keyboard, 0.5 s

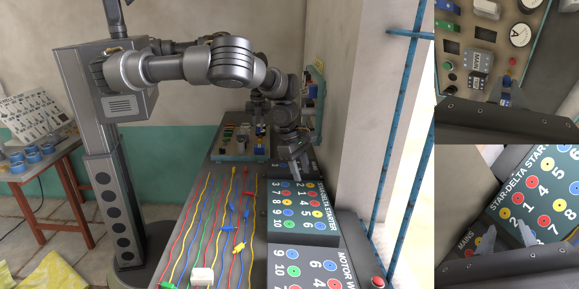R 237 471 724, 25 95 -19, -72 6 -69, 46. L 150 459 1104, -1 100 0, 99 1 -16, 18. Base. Camera 555, -3 43 90, 100 8 0

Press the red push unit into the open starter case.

R> d24 s134 k5 q4 l4 L> a1 f39 s33 x10
